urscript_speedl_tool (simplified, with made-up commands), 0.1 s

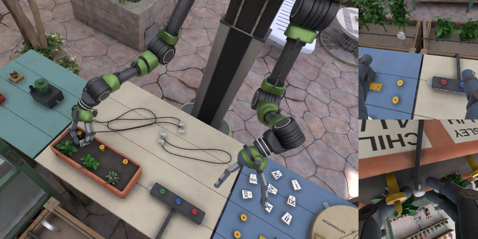R -285 907 449, 0 65 -76, 93 -29 -25, 20, tips 0 -18 145, 12 19 147, -12 19 147. L 295 703 205, -22 63 -74, -91 14 39, 126, tips 0 75 145, 12 -74 147, -12 -74 147. Base. Camera 1006, 12 83 55, 99 -14 0

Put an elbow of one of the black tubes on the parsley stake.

right: speedl(in_tool([0.000, 0.000, 0.000, 0.00, 0.00, 0.00]), a=5)
right: rq_move(210)
right: set_thumb([0.000, 0.000, 0.000])
right: set_index([0.000, 0.000, 0.000])
right: set_middle([0.000, 0.000, 0.000])
left: speedl(in_tool([0.000, 0.000, 0.000, 0.00, 0.00, 0.00]), a=5)
left: rq_move(0)
left: set_thumb([0.000, 0.000, 0.000])
left: set_index([0.000, 0.000, 0.000])
left: set_middle([0.000, 0.000, 0.000])
set_base([0.000, 0.000, 0.00])
